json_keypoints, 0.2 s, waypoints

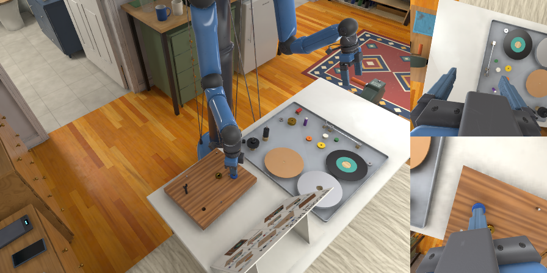R 475 -380 77, 5 3 -100, 63 -78 0, 0. L 524 260 284, 38 4 -92, 10 -99 0, 94. Base. Camera 1046 -868 1109, -58 36 -73, 59 81 -6
{"right": {"points": [469.9, -384.0, 196.4, 469.2, -372.5, 76.6, 481.7, -388.0, 76.7]}, "left": {"points": [478.1, 255.5, 395.1, 529.8, 203.7, 284.2, 518.3, 317.1, 284.6]}, "base": [0.0, 0.0, 0.000]}

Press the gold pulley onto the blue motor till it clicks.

{"right": {"points": [469.4, -384.1, 189.2, 468.3, -372.5, 69.3, 480.9, -388.0, 69.4]}, "left": {"points": [478.6, 255.2, 394.9, 530.3, 203.4, 284.0, 518.7, 316.9, 284.3]}}
